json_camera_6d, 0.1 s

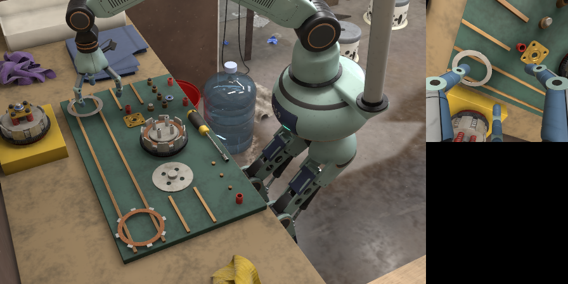R -343 -148 1407, 1 74 67, 43 60 -67, 107, tips 0 -61 147, 54 31 147, -54 31 147. Base. Camera 940, 0 -74 -67
{"arm": {"position": [-0.343, -0.148, 1.407], "rotation": [0.904, -0.291, 0.313, 0.427, 0.602, -0.674], "gripper": 0.107, "thumb": [0.000, -0.061, 0.147], "index": [0.054, 0.031, 0.147], "middle": [-0.054, 0.031, 0.147]}, "base": [0.000, 0.000, 0.000]}

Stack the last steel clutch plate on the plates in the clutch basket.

{"arm": {"position": [-0.382, -0.157, 1.430], "rotation": [0.904, -0.286, 0.317, 0.427, 0.606, -0.672], "gripper": 0.108, "thumb": [0.000, -0.061, 0.147], "index": [0.054, 0.031, 0.147], "middle": [-0.054, 0.031, 0.147]}, "base": [0.000, 0.000, 0.000]}
